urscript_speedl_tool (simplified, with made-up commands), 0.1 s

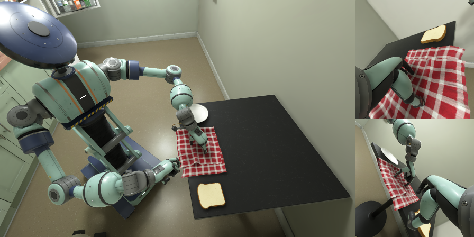R -54 733 325, 45 89 9, 64 -39 66, 36, tips 15 12 112, 15 82 113, 6 44 74, -10 40 66. L 71 811 499, -1 100 -1, -78 0 63, 51, tips 14 -2 124, 15 -92 125, 6 -44 74, -10 -41 66. Camera 826, -4 75 66, 100 5 0

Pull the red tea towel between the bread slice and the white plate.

right: speedl(in_tool([0.014, -0.017, 0.027, -0.17, -0.02, 0.31]), a=5)
right: rq_move(158)
right: set_thumb([0.000, 0.000, 0.000])
right: set_index([0.000, 0.000, 0.000])
right: set_middle([0.000, 0.000, 0.000])
right: set_ring([0.000, 0.000, 0.000])
left: speedl(in_tool([0.001, 0.002, -0.040, 0.00, 0.00, 0.00]), a=5)
left: rq_move(110)
left: set_thumb([0.000, 0.010, 0.000])
left: set_index([0.000, 0.000, 0.000])
left: set_middle([0.000, 0.000, 0.000])
left: set_ring([0.000, 0.000, 0.000])
